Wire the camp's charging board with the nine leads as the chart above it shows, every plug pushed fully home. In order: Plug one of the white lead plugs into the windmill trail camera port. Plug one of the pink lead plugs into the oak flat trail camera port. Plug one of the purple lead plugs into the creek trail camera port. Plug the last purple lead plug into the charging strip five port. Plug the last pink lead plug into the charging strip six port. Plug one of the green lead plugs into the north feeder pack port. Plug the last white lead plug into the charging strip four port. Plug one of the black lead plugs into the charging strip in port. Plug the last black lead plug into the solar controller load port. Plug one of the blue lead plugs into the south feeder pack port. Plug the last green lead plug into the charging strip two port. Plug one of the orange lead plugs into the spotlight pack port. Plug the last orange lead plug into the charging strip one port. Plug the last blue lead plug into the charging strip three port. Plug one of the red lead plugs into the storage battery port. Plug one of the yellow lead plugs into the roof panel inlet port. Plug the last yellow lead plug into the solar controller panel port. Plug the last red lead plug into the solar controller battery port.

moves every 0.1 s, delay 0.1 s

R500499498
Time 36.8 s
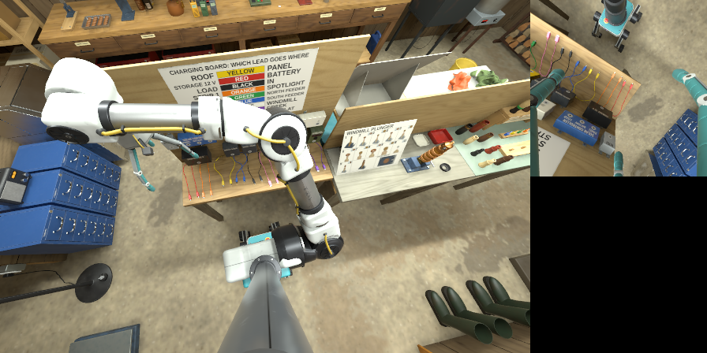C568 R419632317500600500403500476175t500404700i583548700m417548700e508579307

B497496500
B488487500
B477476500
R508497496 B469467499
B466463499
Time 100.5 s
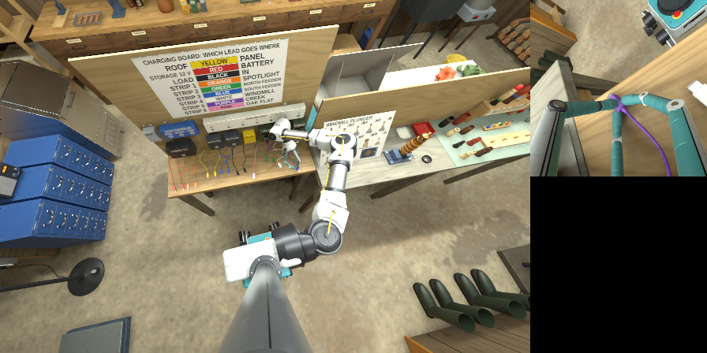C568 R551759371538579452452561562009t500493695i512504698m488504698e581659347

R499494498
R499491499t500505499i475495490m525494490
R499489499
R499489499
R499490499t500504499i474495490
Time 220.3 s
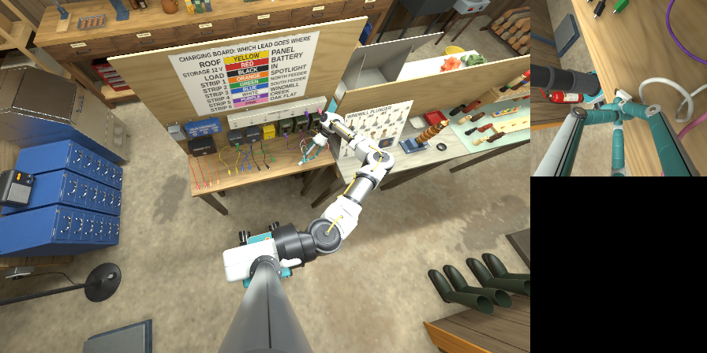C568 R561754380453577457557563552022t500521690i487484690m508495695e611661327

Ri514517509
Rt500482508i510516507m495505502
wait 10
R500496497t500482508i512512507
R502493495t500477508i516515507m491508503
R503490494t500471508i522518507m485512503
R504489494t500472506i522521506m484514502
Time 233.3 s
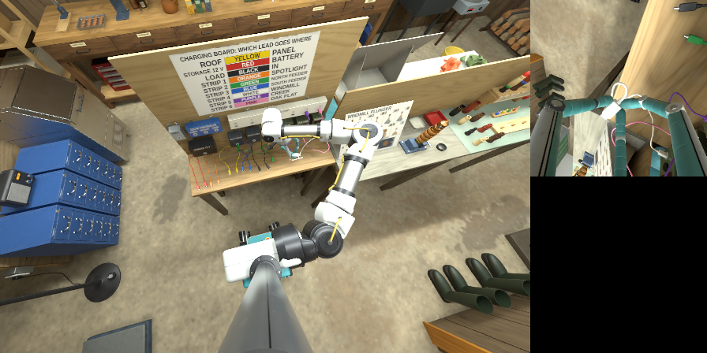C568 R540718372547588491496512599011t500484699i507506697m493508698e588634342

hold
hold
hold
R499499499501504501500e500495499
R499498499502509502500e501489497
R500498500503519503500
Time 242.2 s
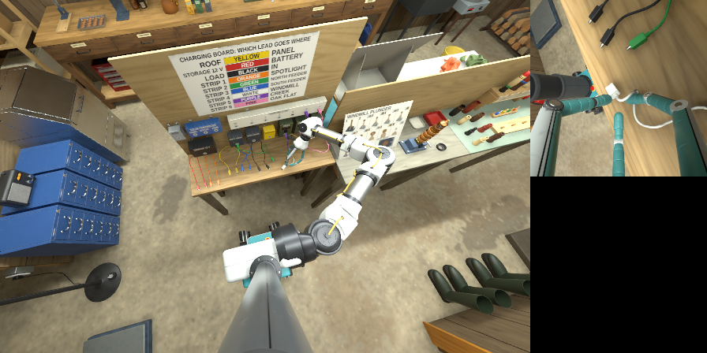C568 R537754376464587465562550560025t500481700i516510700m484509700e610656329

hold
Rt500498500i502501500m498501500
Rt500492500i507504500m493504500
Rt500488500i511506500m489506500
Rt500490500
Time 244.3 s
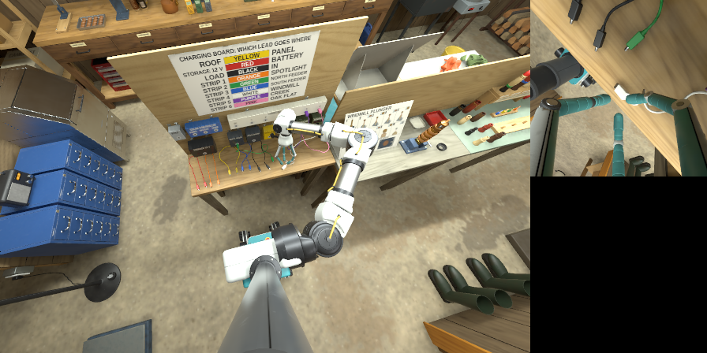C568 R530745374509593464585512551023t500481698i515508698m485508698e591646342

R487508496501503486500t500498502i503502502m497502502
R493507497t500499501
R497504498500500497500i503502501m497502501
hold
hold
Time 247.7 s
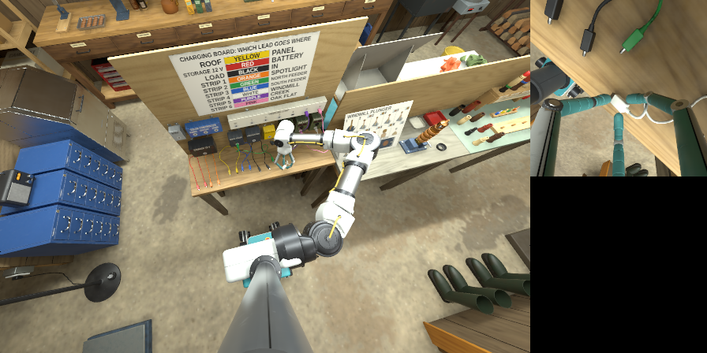C568 R530756372506597477587506550027t500480700i517510699m483510699e595648340

hold
Rt500503500i498499500m502499500
Rt500503499i497498499m503498499
Rt500509497i490494496m510494496
Rt500503500i497498500m503499500
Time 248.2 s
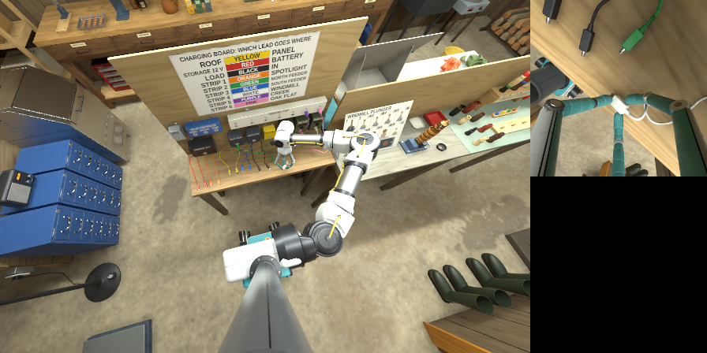C568 R530756372506597477587506550021t500483699i515509699m485508699e595649340

Rt500505499i493496498m507497498
Rt500509497i485493495m515493495
R499498499t500515494i478489491m522489491
R499496499t500508497i484493494m516493494
R499495499t500504499i484494494
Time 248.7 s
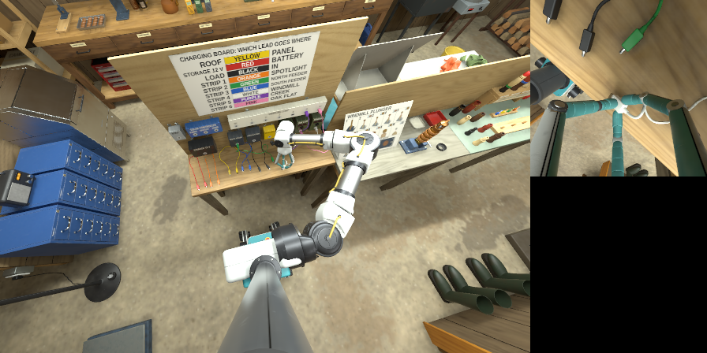C568 R530756372506597477587506550010t500493696i512504698m488505698e595649340

R500492499t500507498i479492491m521491491
R500490499t500508497i478492490m523491490
R499489499i477492491
R499490499
R499492499
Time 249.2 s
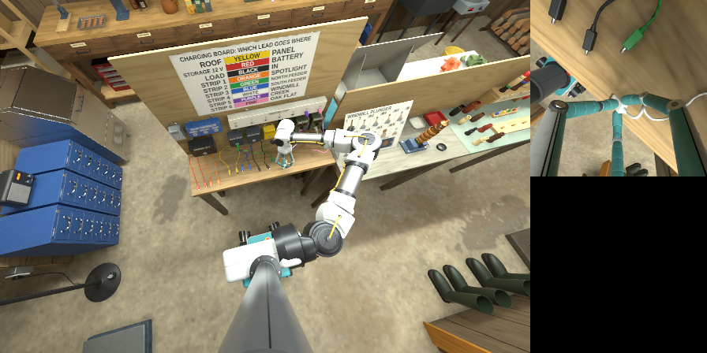C568 R530753372506597477587506550009t500493696i512504698m488505698e596647340

R499493499m524492490
Ri477493490
R499495499
Rt500506498i476493490
Ri476494490
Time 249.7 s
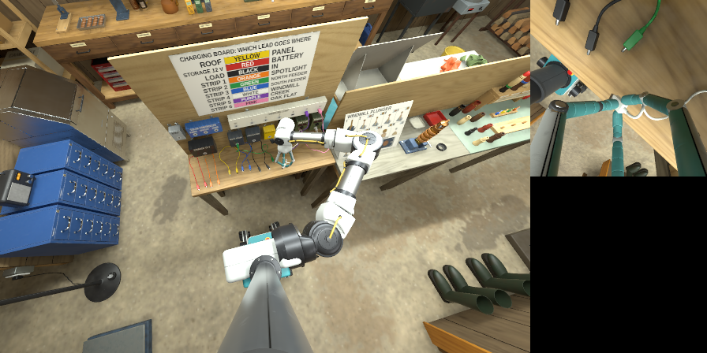C568 R530751372506597477587506550009t500493696i512504698m488505698e596647339

R500499498m524492490
hold
Rm525493490
Ri475494490
R499498499500499500500
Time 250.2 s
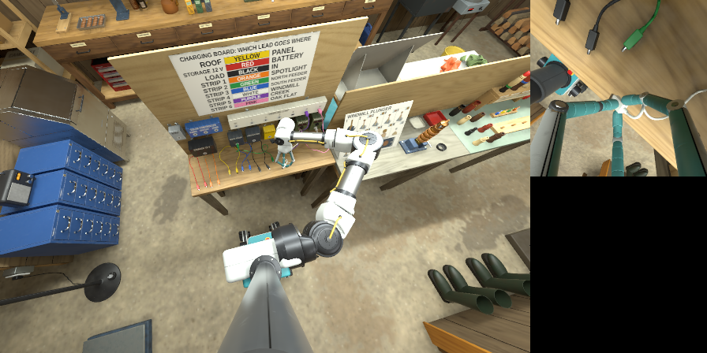C568 R530751372506597477587506550009t500493696i512504698m488505698e596647339

R501496499500495501500
R503492500501488503500i475495490m526493489
R507486502502476506500t500505499
R510481503503465509500e517493488
R513475505505453510500m526494489
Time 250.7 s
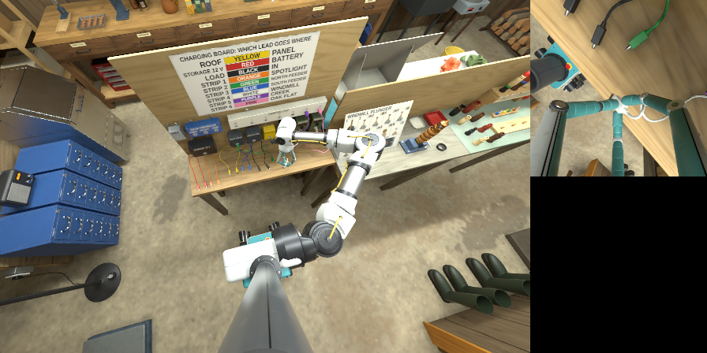C568 R532748373506598480573510567009t500493696i512505698m488505698e599646337

R515471506506445511500
R515469507507439511500
R514468507508436510500t500504499e526495478
R513468508509435508500e525496478
R512468507510434506500i474495490e523495478
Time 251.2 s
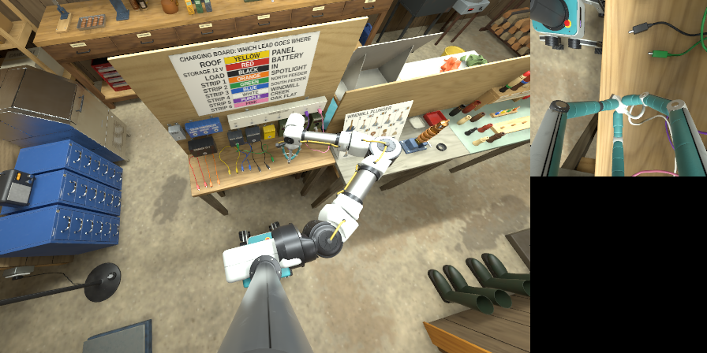C568 R538737377502600493500507600009t500493696i512505698m488506698e609643329

R511468507511434504500e522497478
R511469507512434502500t500503499e523498476
R511468507512434499500e523500476
R511467506513435497500i474496490e521499476
R511463501512438495500m526494489e521499475
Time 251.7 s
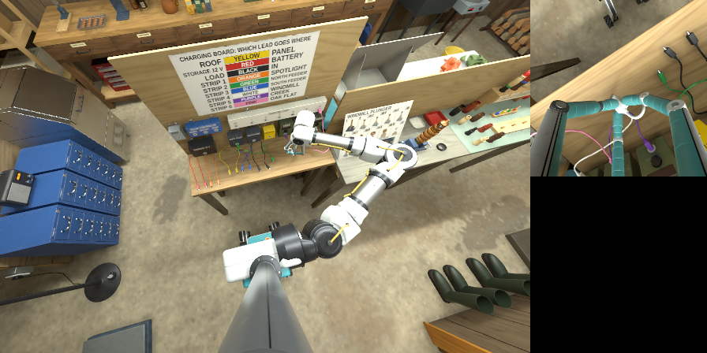C568 R542726381498600508427493568009t500493696i512505698m488506698e616642322

R512459494511442493500e520498474
R512452489510446491500m526495489e520496473
R511447486511448489500t500502499
R508445492513447487500
R506448500516446486500m527494489
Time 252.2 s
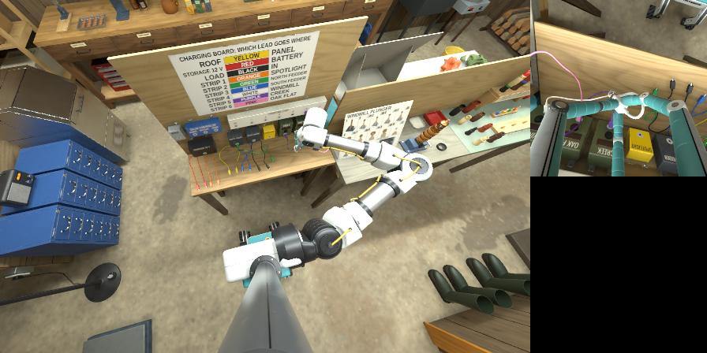C568 R547708380497597522400498495009t500493696i512505698m488506698e623640312

R502458515520445484500t500502500m527495489
R499468528524444482500
R496480540527444480500
R494491546529445477500e509511488
R492502550529447474500t500512495i477488490m523487490
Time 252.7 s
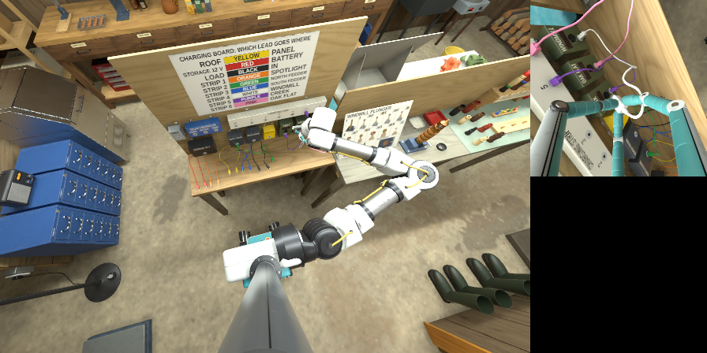C568 R547693391492588547434530432009t500493697i512505698m488506698e627642307

R491511551530450472500
R491518548527455472500
R493522541524462474500
R494519530519472480500
R496514520514481486500
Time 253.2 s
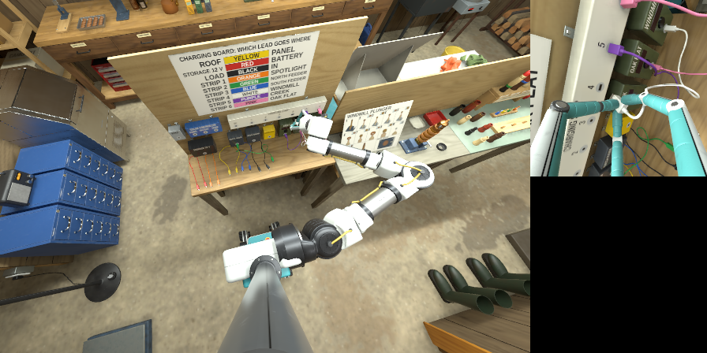C568 R544698412485571568500569428008t500495696i512504698m488505698e628646307

R497508511508489492500
hold
hold
R499500499
R499499498501500500500
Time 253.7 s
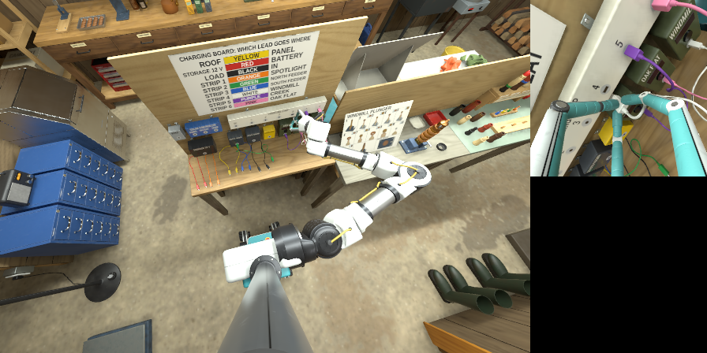C568 R543700416482566573516575436008t500495696i512504698m488505698e627648307

hold
R499499498
hold
R499499500
R498497504499500499500
R497496509499500498500
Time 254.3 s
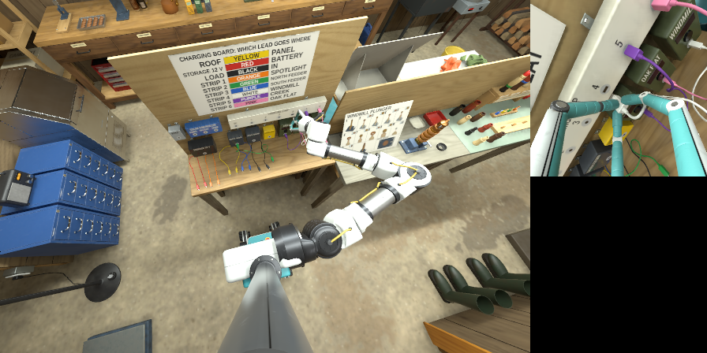C568 R543700416482566573516575436008t500495696i512504698m488505698e628648307

R497495512499500498500
R496497511
R496498508
R496500505
R497501503
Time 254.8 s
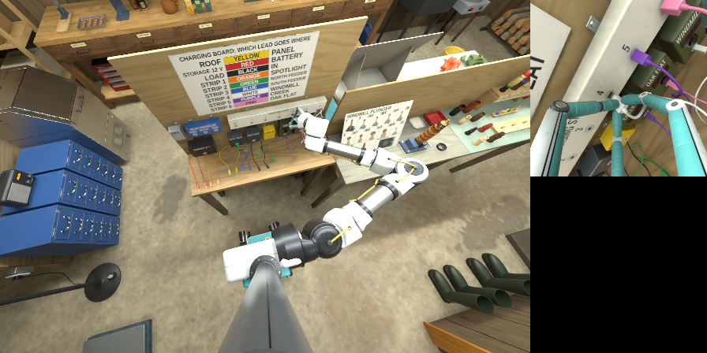C568 R542700421483567572518574435008t500495696i512504698m488505698e625647311

R497502502
R497501501
R498500501
hold
hold
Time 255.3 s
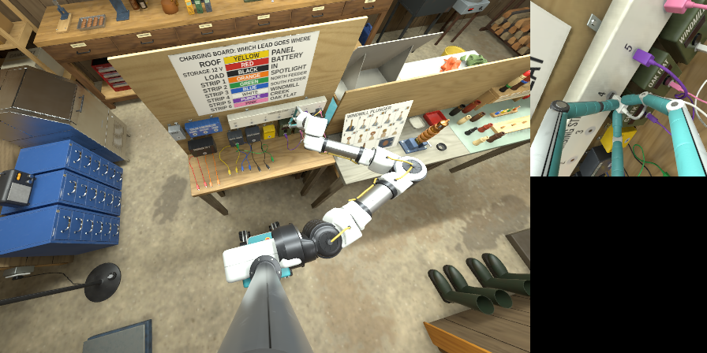C568 R541701422483567572517574435008t500495696i512504698m488505698e624647312

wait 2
R499499502
R499499503
R499498504
R499498505
R499498505t500509497
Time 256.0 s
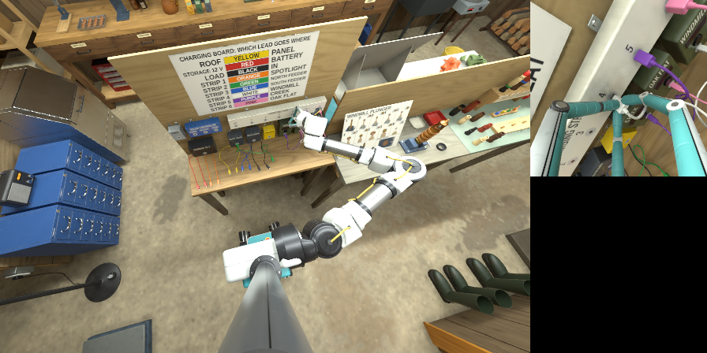C568 R541700423483567572518574435008t500496695i512504698m488505698e624647313

hold
hold
hold
R498499503t500510497i473487488m527485488
Rt500512495i470485486m529484486
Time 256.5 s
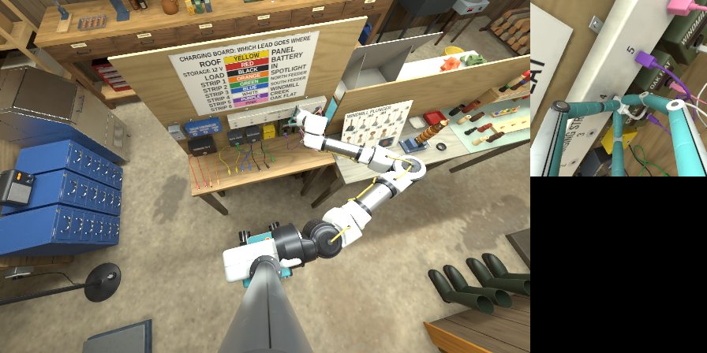C568 R541700424483567572518574435007t500496695i512504698m488506698e624646314

R498499504m530484486
R498499504
R498499505i470485486
R497499506t500511496i469485486
R497499507
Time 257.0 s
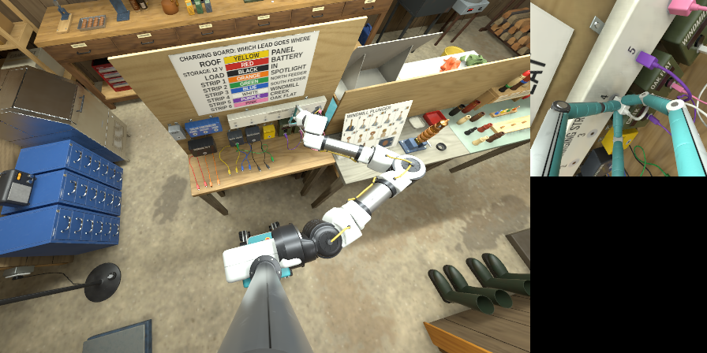C568 R541700425483567572518574435006t500497694i512504698m488506698e623646315

R497499508m531483485
R497499508
R497500509
Rt500507498i468485485m532484485
hold
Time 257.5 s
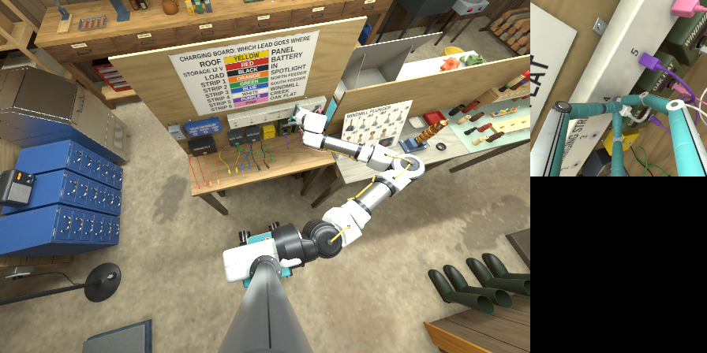C568 R541699426483567572518574435005t500501693i512504698m488505698e622646316

hold
Rt500507498i466485484m535484484
R497502507t500508497i465485482m536484482
R497501507i464485482
R497501506
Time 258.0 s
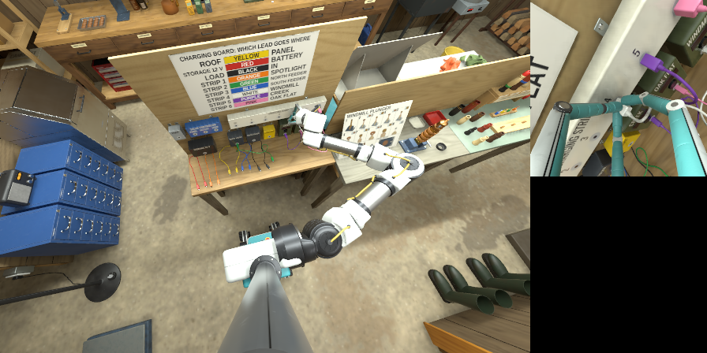C568 R540700427483567572518574435005t500501694i511505698m488505698e622646316

R497501507
R497501508m537485482
Rt500507498i465485483
Rt500506498i465486483m536486483
Rt500510495i468483484m533482484
hold
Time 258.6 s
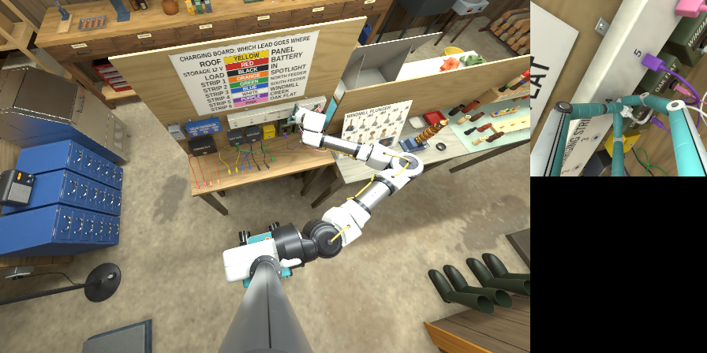C567 R540700428483567572517574435006t500502693i511505698m488506698e622646317

hold
R499501501
R500501497t500506498i475488489m526488489
R500501496t500502499i491496497m509496497
Rt500499500i501506501m499501500
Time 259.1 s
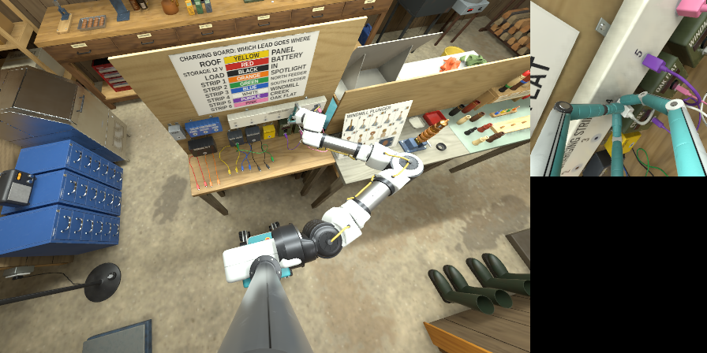C568 R540700427483567572518574435005t500504692i511498697m488504698e622646316

Rt500498500i502507501m499501500
Rt500497500i503507501m499501500
Rt500497500i503506501m498501500
Rt500492502i504506501m496503500
Rt500485505i504505501m495505500
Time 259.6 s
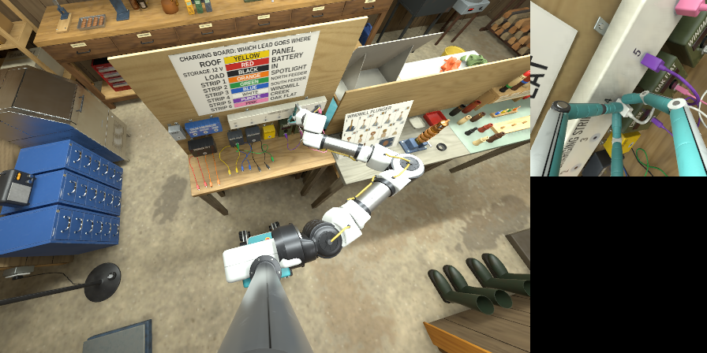C568 R541700426483567572518574435008t500501692i514505698m485505698e623646315

Rt500484506m497504501
Rt500488505i501502501m500502501
R499497498t500491504i500501501
R500494497t500490504
R501489493499501500500t500495503i498500500m502500500
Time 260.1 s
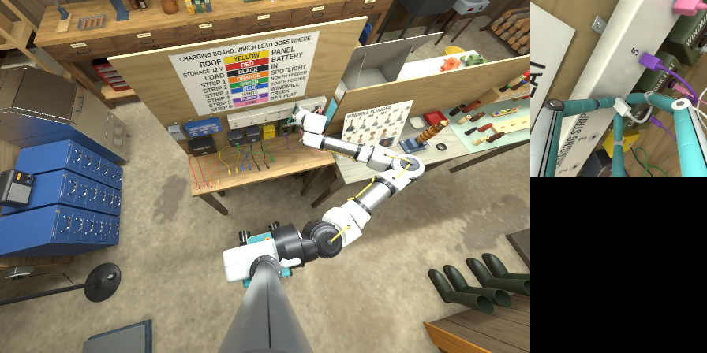C568 R541700425483567572517574435023t500487697i518510699m482510699e623646315

R502482487496505503500t500498501i496498499m503499499e504491493
R502477481492510508500t500509497i486492495m514492495
R503475476484518514500t500520493i476486490m524486490
R503475473477527519500t500521492i475486489m525485489
R502479473471538522500t500490504i510506505m491505505
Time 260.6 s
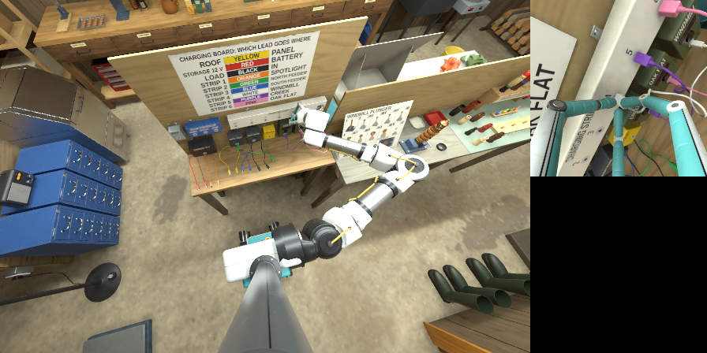C568 R542695420484571568506570428000t500493696i505503695m495503695e624643313

R500484475467546524500t500489504i510506505m490506505
R498490477465552522500e475473524
R498494480464556519500e471474527
R497499482465559514500e466473529
R496502485467560510500
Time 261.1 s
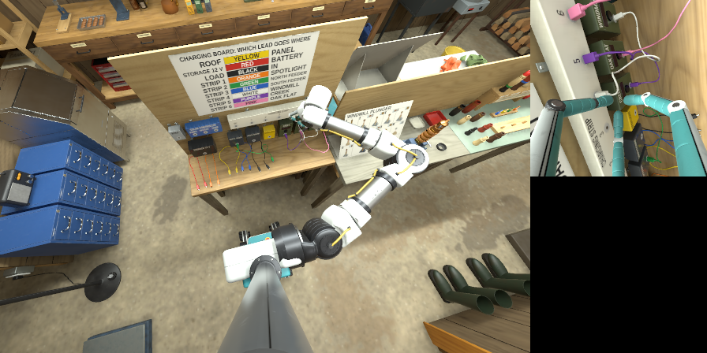C568 R544691409492592539441527424019t500484699i514508700m486508699e617634319

R496505487471557505500
R497505490475551501500
R498505492481539499500
R498503495487528498500
R499502496493516498500
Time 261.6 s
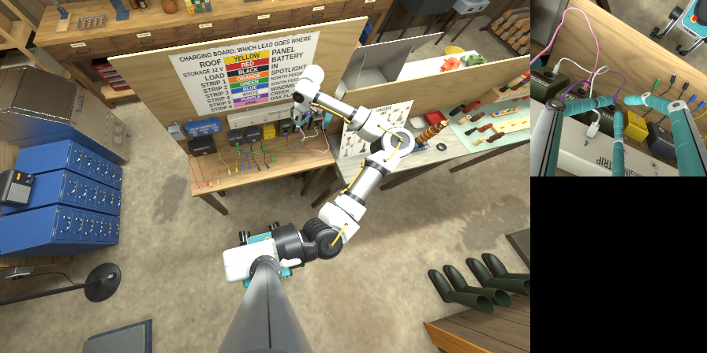C568 R544694402500600504402501481020t500484700i514508700m486508699e604627330

hold
R499499498499503499500
hold
hold
hold
